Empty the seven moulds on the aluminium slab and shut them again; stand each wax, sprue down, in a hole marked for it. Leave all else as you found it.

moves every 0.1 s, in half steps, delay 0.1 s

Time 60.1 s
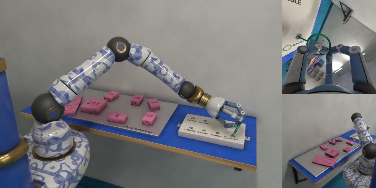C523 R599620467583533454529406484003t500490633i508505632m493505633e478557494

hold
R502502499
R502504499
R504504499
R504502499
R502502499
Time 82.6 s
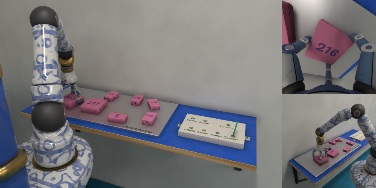C523 R408635555496600503414495551112t500442647i559532647m441531647e415529485

R499500496501470502500
R499500498498482501500
hold
hold
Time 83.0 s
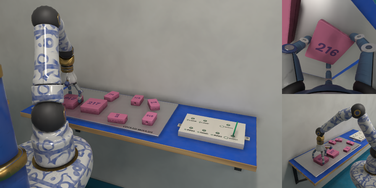C523 R408635554495600502405495532112t500442647i560531647m441532647e416529485

Rt500515499i472488500m528488500
Rt500505500i491496501m510497501
Rt500499500i501500500m499500500
Rt500499500i501501500m499501500
Rt500499500i501501500m499501500
Rt500498500i501501500m499501500
Rt500492500i504503500m496504500
Rt500484500i510508500m490508500
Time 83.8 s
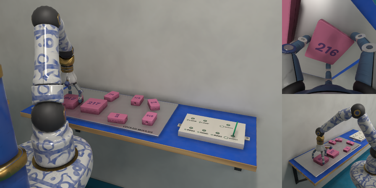C523 R408635554495600501405495531118t500439647i562533647m438532647e416529485

Rt500485500i508507500
Ri504505500m495504500
Rt500495499i499501500m501501500
hold
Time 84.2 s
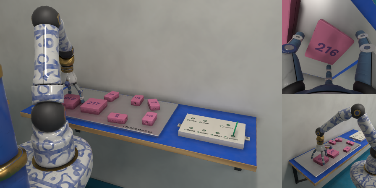C523 R408635554495600501405495531142t500422647i571541647m429540647e416529485

Rm501500500
Rt500499500
Rt500499500
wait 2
R500490500
R500480500
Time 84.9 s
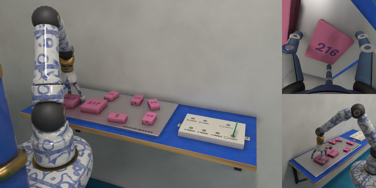C523 R408635554495600501405495531142t500419646i570540647m430540647e416529485

R500468500
R500460500
R500472500
R500490500
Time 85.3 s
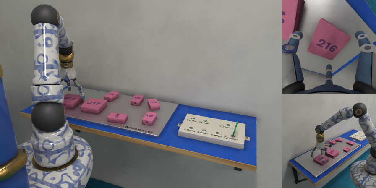C523 R408628554495600501405495531142t500419646i570540647m430540647e417527482

hold
hold
R515484494500522500500t500501500
R528470489497548499500i499500500m501499500
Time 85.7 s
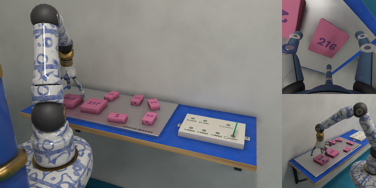C523 R408627554495600501405495531142t500419646i570540647m430540647e417527482

R531474486497564497500
R529484486497574497500
R529488486497578497500
R529490486497580497500
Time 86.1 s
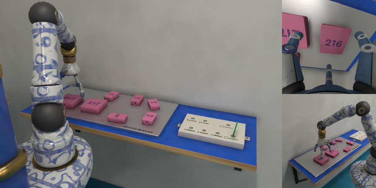C523 R414622551497600501428497570142t500420647i569540647m431539647e417525478

R526492490497580497500e490498491
R526494490497580499500
R528494489499578498500
R528494489499578496500
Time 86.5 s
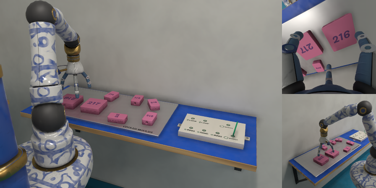C523 R420620549498600501481499598142t500420647i569540647m431539647e416524475

R525496488499578496500
R525496488499580496500
R528496489499580496500
R528498489500580496500
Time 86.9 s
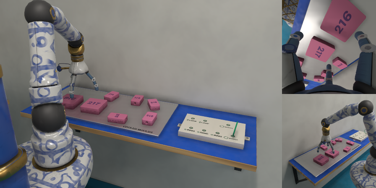C523 R426620546500600500532500595142t500420647i569540647m431539647e416523474

R527500487500578496500
R527498487501578497500
R526498490501580497500
R528500489500580496500
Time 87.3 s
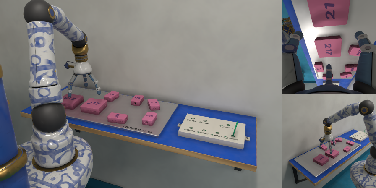C523 R432619544502600500584499554142t500420647i569540647m431539647e415523472

R529502486502580495500
R529504486502578495500e488500498
R531510486502570495500
R530516488502558495500
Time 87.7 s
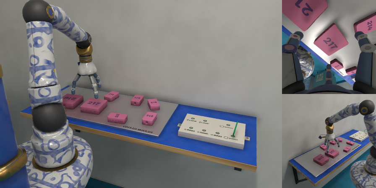C523 R439620541504600499600496496142t500420647i569540647m431539647e414523472

R522512491501534497500
R509504496500512500500
R500500500
hold
